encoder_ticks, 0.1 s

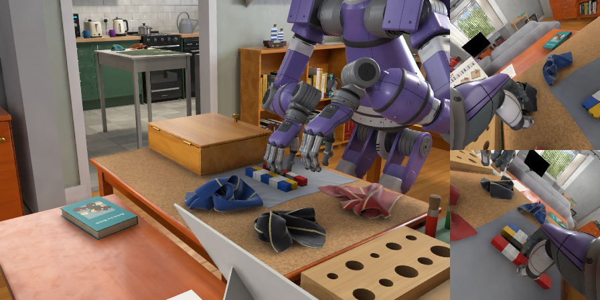R joints 40 17 -61 117 -7 -88 54, 378 29 806, 1 0 -100, 99 16 1, 25, tips 15 25 125, 21 65 125, 4 65 125, -13 63 123. L joints 33 38 -13 125 26 -86 30, 461 233 901, 0 0 -100, -100 0 0, 34, tips 15 -22 124, 21 -72 126, 4 -71 125, -13 -72 121. Torso joints 454. Base. Camera 1189 924 1239, -54 -79 -30, -83 56 -1
2505,2240,1354,3382,1964,1049,2661,25,15,25,125,21,65,125,4,65,125,-13,63,123,2425,2485,1900,3473,2344,1064,2393,34,15,-22,124,21,-72,126,4,-71,125,-13,-72,121,454,0,0,2048

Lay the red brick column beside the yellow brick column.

2507,2239,1355,3385,1965,1044,2660,26,15,26,124,21,66,125,4,66,125,-13,67,122,2425,2485,1900,3473,2344,1064,2393,35,15,-22,124,21,-72,126,4,-72,125,-12,-71,121,454,0,0,2048
